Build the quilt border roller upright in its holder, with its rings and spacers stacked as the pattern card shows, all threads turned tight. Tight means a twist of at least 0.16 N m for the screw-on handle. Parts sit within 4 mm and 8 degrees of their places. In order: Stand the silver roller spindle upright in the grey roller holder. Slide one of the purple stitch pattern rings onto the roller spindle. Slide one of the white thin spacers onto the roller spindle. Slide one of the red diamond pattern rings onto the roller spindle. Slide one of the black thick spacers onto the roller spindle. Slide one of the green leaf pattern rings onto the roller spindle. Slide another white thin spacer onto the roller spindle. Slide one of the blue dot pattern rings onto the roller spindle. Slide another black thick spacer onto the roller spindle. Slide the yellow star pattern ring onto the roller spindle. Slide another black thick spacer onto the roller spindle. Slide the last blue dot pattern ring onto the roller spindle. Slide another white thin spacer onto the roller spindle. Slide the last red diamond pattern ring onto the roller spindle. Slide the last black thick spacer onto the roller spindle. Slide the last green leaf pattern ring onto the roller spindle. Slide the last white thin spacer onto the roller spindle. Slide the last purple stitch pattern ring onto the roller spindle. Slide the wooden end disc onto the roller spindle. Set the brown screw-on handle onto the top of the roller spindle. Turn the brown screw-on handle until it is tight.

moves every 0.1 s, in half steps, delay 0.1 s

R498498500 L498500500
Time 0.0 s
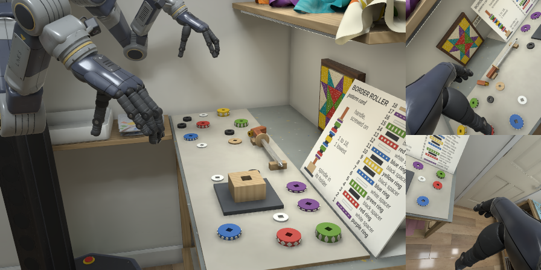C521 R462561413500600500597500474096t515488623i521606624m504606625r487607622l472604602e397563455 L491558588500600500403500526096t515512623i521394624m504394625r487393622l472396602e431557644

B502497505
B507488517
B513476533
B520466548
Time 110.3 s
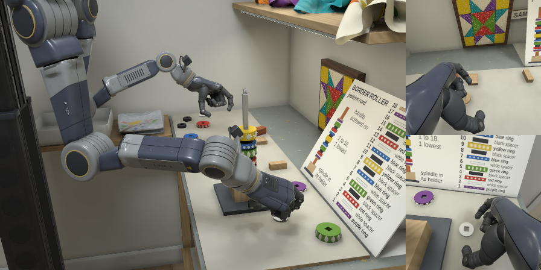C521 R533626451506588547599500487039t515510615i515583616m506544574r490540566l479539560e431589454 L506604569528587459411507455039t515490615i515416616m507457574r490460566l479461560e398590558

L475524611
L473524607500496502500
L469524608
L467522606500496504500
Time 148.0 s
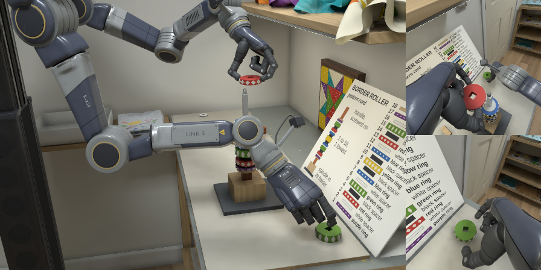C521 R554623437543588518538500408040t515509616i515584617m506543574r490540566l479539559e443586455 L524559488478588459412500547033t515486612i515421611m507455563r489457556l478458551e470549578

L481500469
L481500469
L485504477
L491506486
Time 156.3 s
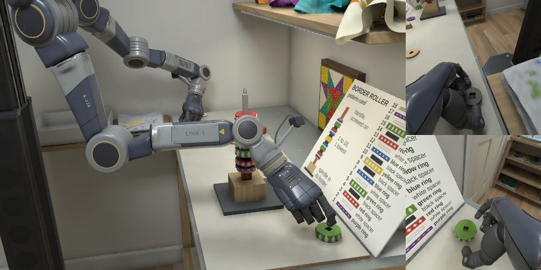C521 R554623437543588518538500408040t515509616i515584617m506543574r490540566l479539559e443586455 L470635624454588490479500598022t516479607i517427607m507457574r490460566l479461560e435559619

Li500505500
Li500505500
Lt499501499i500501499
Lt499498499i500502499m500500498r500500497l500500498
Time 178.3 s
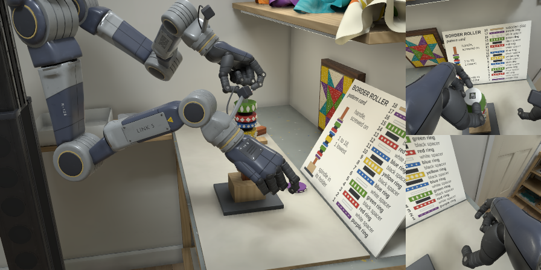C521 R532605439535588531567500426039t515510616i515584617m506543574r491540566l479539559e425590457 L521566480518587454407499463019t517477607i517431608m507456567r490458559l479459554e464559560

L498522502
L498520502
L498514502
L498506502
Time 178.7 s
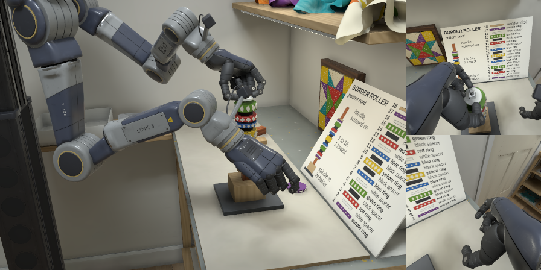C521 R532605439535588531567500426039t515510616i515584617m506543574r491540566l479539559e425590457 L521571480518587454407499463019t517477607i517431608m507456567r490458559l479459554e463561560

hold
hold
Rt500502500i500498500 Li500502499
Rt500506500i500494500m500500498r499500498l500501498 Lt500499500i500501500
Rt500501500i500498500m500501500r499500500l500501500 Lt500502500i500498500
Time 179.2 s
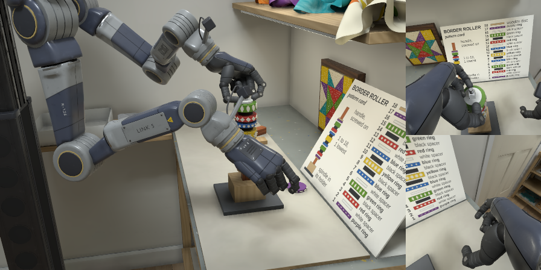C521 R532605439535588531567500426038t515511616i515583617m506543574r490540566l479539559e425590457 L521571480518587454407499463019t517477607i517431608m507456567r490458559l479459554e463561560

Rt500503500i500497500m500500499r500500499l500500499 Lt500503500i500497500
Rt501505499i501496499m500500497r500500497l500500498 Lt499505501i500496500
Lt499507502i499491500m500500502r500500502l500500501
Rt500496499i500504499m500500502r500500502l500500502 Lt498506502i498491502m500500504r500502503l500502503
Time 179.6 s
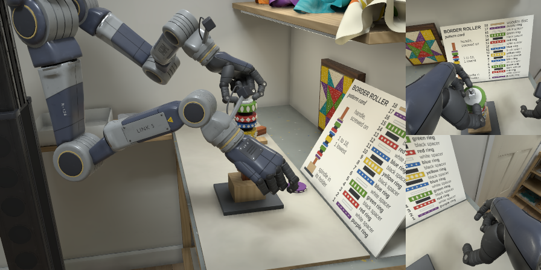C521 R532605439535588531567500426032t515515615i515579616m506543572r490540564l479539558e425590457 L521571480518587454407499463023t517480607i517428608m507456567r490458559l479459554e463561560

Ri499506499m500500504r500500502 Lm500500505r500502503l500501504
Rt499494499r500500502l500500502 Lt499503501m500500504r500502503l501501504
R498498502r500500501 Lt499502501m500500503r500500502l501500502
L498500502r500500502l501500501
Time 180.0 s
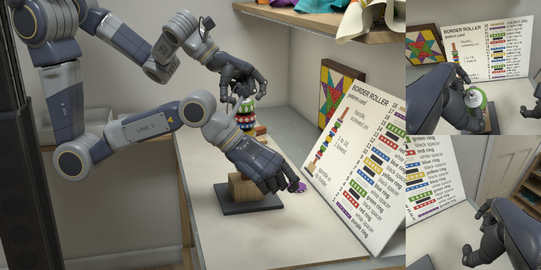C521 R532605439535588531567500426037t515511614i515583615m506543574r490540565l478539559e425590457 L521571480518587454407499463033t516486609i515419610m507457573r490461563l479461558e463561560

Rr500500501 L498498502i500501500l500500501
L492496510r500500502e502498510
L487492525e499502520
L480484545500498500500t499500500e493510530
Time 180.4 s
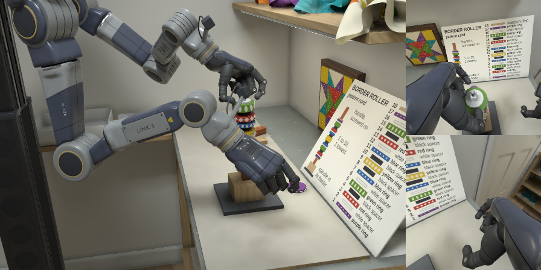C521 R532605439535588532567500426038t515510614i515583615m506543574r490540566l478539559e425590457 L520570483518587454407499462034t515487610i515420610m507457574r490460566l478461560e463561563

L473472565500496500500e490514539
L472458577500494500500t500499500e492508540
L476444581500488500500e502496534
L478446585500484502500
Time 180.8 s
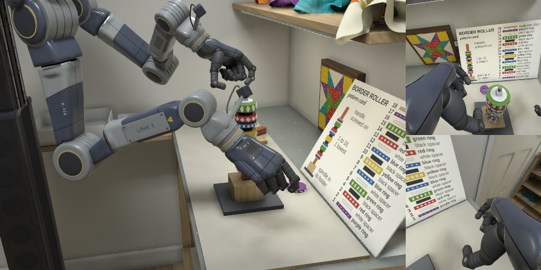C521 R532604439535588531567500426038t515510614i515583615m506543574r490540566l478539559e425590457 L515562498520587455409499458033t515486610i515420610m507457574r490460566l478461560e462563571

L480458595502482502500
R491498512500502500500 L481482601502480500500
R477498533500506502500 L481508603502478500500e464526552
R459500556498508504500 L483530601502480500500e450536554
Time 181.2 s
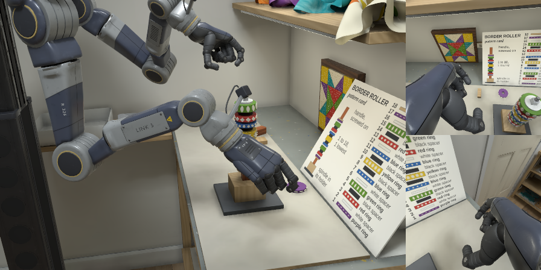C521 R531605441535588531566500425038t515510614i515583615m506543574r490540566l478539559e424590457 L512557516526587458416499446033t515486610i515420610m507457574r490460566l478461560e460564577

R443504573496510504500 L486546597500480500500e434546549
R434508581496512504500 L490560589500480502500e424550540
R430512579498512504500 L494568580502482502500
R428516579498512506500 L497574574502482500500
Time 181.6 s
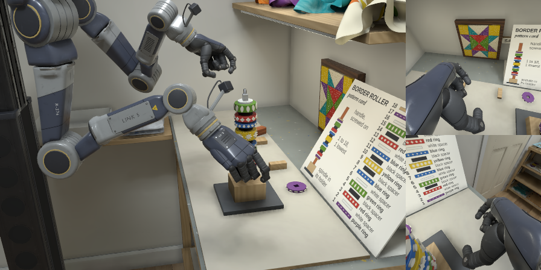C521 R517606459535590526559501419038t515510614i515583615m506543574r490540566l478539559e410590463 L510570539531588463425499433033t515486610i515420610m507457574r490460566l478461560e441577589

R430518581498512506500 L499578568502482500500
R436518585498512506500 L503584564502484500500
R442522589498512506500 L505586562500484500500e409534480
R458524596496512506500 L507588558500484500500e419526472
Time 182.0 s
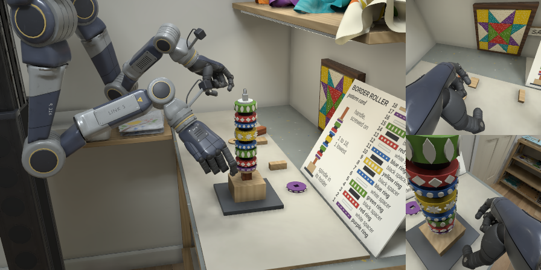C521 R503611477533592521551501414038t515510614i515583615m506543574r490540566l478539559e402589462 L511588553535588468434499425033t515486610i515420610m507457574r490460566l478461560e420586587

R477522601496514508500 L509588556502484500500e428522461
R503520600498516508500 L509590556502484500500e438516455
R532520595496516508500 L511590556502484500500
R560518581496516508500e671474518 L510588554502484500500
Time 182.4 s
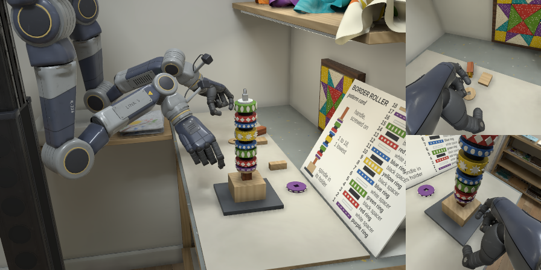C521 R503616498531594515541501409038t515510614i515583615m506543574r490540566l478539559e426590459 L513608566538588473443499418033t515486610i515420610m507457574r490460566l478461560e406590578

R581514562496516508500 L508586554500484500500
R594510538498514508500 L504574550500486498500
R601510517500512508500 L502554538502488498500
R602512493500510506500 L501532524502492500500
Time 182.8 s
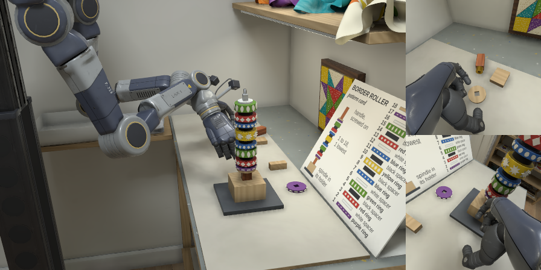C521 R522619508527596509530500405038t515510614i515583615m506543574r490540566l478539559e453581468 L515624577541588477452500412033t515486610i515420610m507457574r490460566l478461560e402590573

R601516473500510506500
R596518458500508504500 L498500500
R588518446500508502500
R570514445500506502500
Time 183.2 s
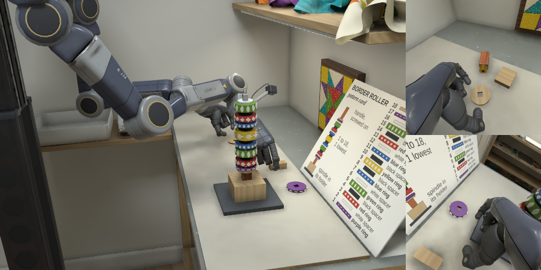C521 R543623500525597506523500403038t515510614i515583615m506543574r490540566l478539559e465572472 L515626578541588478453500412033t515486610i515420610m507457574r490460566l478461560e403590574

R552510454500504502500 L498498500
R531508469
R511502485500502500500
hold
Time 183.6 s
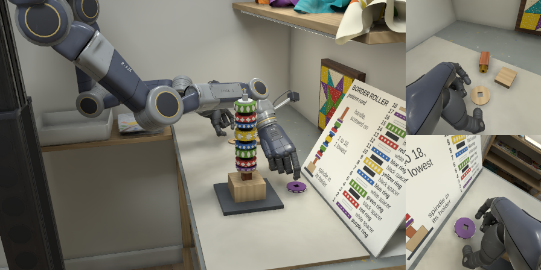C521 R551625493523597505521500402038t515510614i515583615m506543574r490540566l478539559e469569472 L515626578541588478453500412033t515486610i515420610m507457574r490460566l478461560e403590574

hold
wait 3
R500500498 L498498496
hold
hold
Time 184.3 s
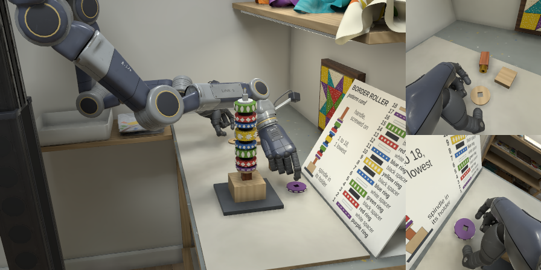C521 R551625493524597505521500402038t515510614i515583615m506543574r490540566l478539559e469569472 L515626578541588478453500412033t515486610i515420610m507457574r490460566l478461560e403590574

hold
R504510494
R509524488
R511530485
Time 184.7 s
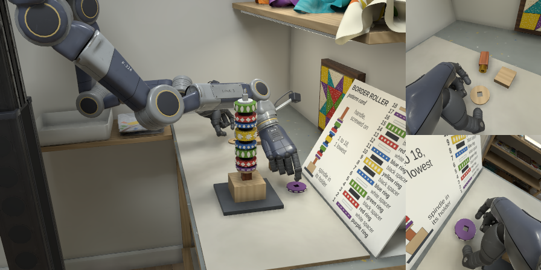C521 R552627492524597505521500402038t515510614i515583615m506543574r490540566l478539559e469568473 L515626577541588478453500412033t515486610i515420610m507457574r490460566l478461560e403590574

R509532488
R506530492
R502522496
R498512498
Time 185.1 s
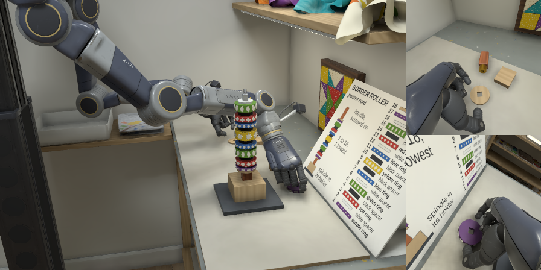C521 R554634490524597505521500402038t515510614i515583615m506543574r490540566l478539559e471566475 L515626577541588478453500412033t515486610i515420610m507457574r490460566l478461560e403590574

hold
R496508496498500500500
Rt501499501
Rt501503497i501496494
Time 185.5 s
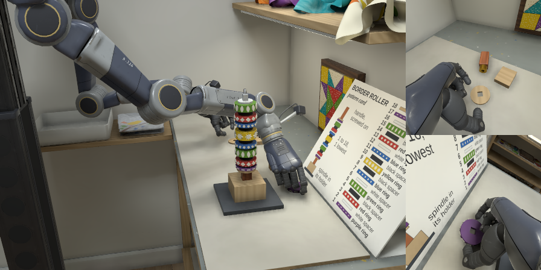C521 R554634490524597506521500402038t515511613i515583615m506543574r490540566l478539559e471566475 L515626577541588478453500412033t515486610i515420610m507457574r490460566l478461560e403590574

Rt501505494i501495493
Rt501505494i501496494
Rt499500501i499499501
Rt499502503i500496502m500500498r500500499l501500499
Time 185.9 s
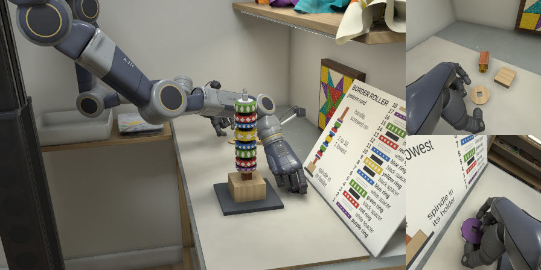C521 R554635490524597505521500402033t516514608i515581609m506543574r490540566l478539559e471566475 L515626577541588478453500412033t515486610i515420610m507457574r490460566l478461560e403590574

Rt500504503i501493501m500500497r500500497l501500497
Rt500505501m500500497
Rt500505499i501494498m500500497r500500497l501500497 L500500500
Rm500500497r500500497
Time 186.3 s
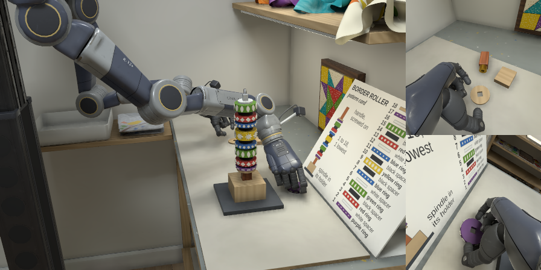C521 R554634490524597505521500402032t516514611i516579610m506543571r490540563l479540557e471566475 L515626577541588478453500412033t515486610i515420610m507457574r490460566l478461560e403590574

Rm500500497l500500498
R496496500500498500500m500500497r500500497l500500498
R496476504500496500500
R494450510500490498500t500506499m500500497r500501497l500501498e497510476
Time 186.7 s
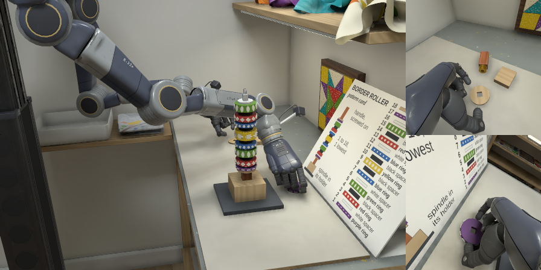C521 R554633490524597505522500403032t516514610i516578609m506543567r490540559l479540554e470567474 L515626577541588478453500412033t515486610i515420610m507457574r490460566l478461560e403590574

R493424522500480496500
R489410531500470496500
R491400532500466494500m500501498r500501499l500501499
R493400528500466490500
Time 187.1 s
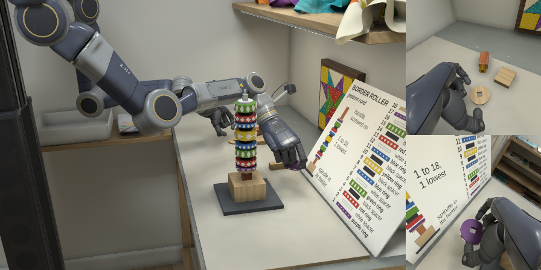C521 R553614497526596510541499409031t516515610i516578610m506544564r490541557l478541552e467571466 L515626577541588478453500412033t515486610i515420610m507457574r490460566l478461560e403590574

R493402520499464488500
R493404514499464488500m500501499r499501499l500501499e496506466
R490404506499466488500e498502466
R488406501497466488500e499500468
